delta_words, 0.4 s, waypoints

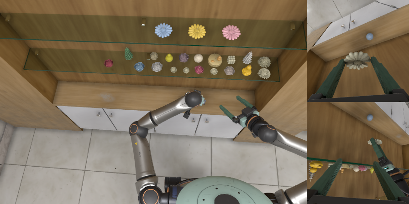R 282 1094 442, -42 49 76, -88 -1 -48, 80. L 144 1207 517, 16 90 40, -92 -1 39, 68. Camera 1480, -5 92 38, 100 6 0

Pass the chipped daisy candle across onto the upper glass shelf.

R left 34 down 19 away 2 tipaway 6 ccw 11 tipleft 4 L right 39 up 52 near 16 cw 15 close 6
